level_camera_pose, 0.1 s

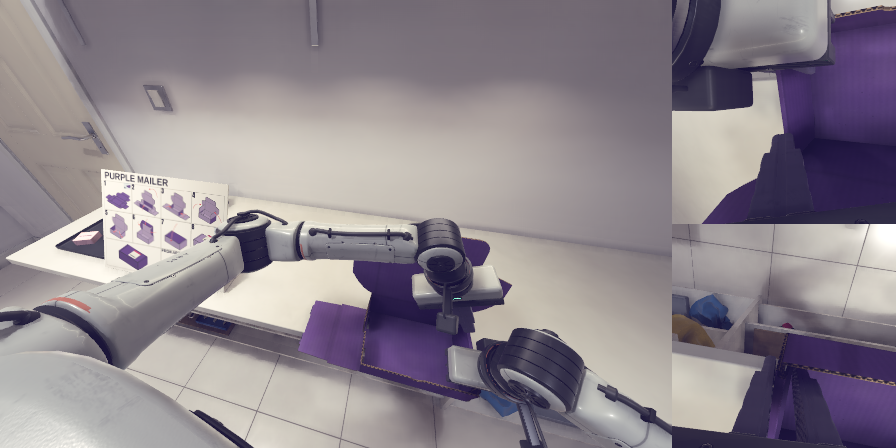R 260 525 168, 15 95 26, -96 8 25, 18. L 270 450 241, 48 88 2, -86 47 22, 0. Base. Head 26 38. Camera 552, 0 62 79, 100 0 0
R565631292515595526404508525018 L567612310548588502414547522000 B500500500 E500500

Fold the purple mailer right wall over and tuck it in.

R565631292515595526403509524015 L567613310548588502414547522000
